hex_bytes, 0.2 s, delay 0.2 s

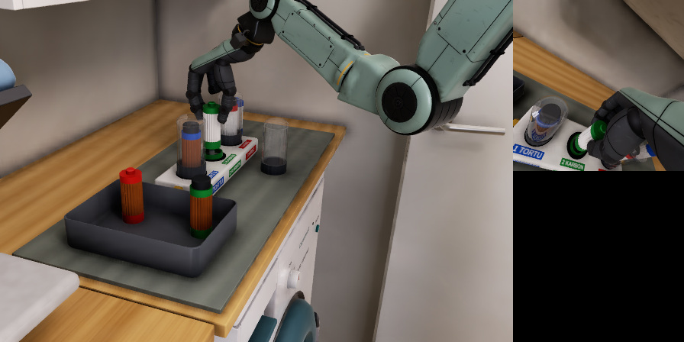R -80 329 1034, 0 100 0, -85 0 53, 27, tips 19 30 149, 31 77 150, 8 77 149, -13 52 68. Camera 474, 2 41 91, 100 -4 0

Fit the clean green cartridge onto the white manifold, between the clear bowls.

7FF80383F800800800E37800800800800800800800800800800800800
